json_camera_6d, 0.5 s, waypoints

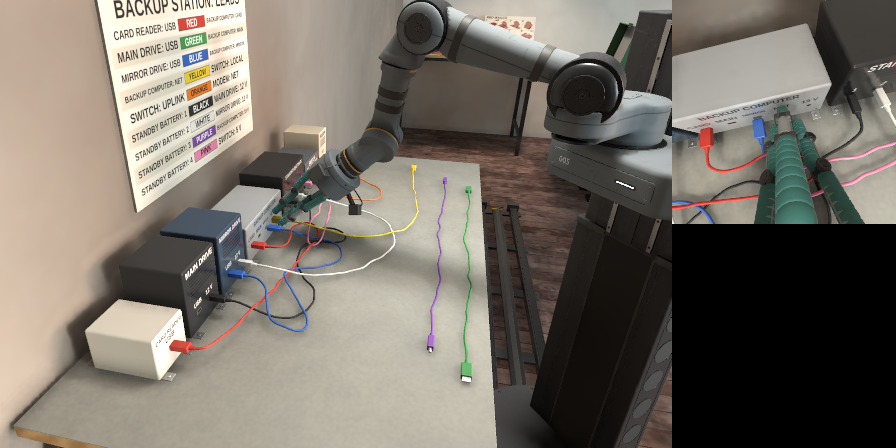R -124 -22 1152, -73 51 45, -12 -75 65, 25. Base. Camera 552, 1 -89 -45
{"arm": {"position": [-0.124, -0.022, 1.152], "rotation": [-0.671, -0.420, -0.611, -0.120, -0.751, 0.649], "gripper": 0.025}, "base": [0.000, 0.000, 0.000]}

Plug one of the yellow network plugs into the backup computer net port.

{"arm": {"position": [-0.105, -0.038, 1.141], "rotation": [-0.670, -0.422, -0.611, -0.118, -0.752, 0.648], "gripper": 0.029}, "base": [0.000, 0.000, 0.000]}
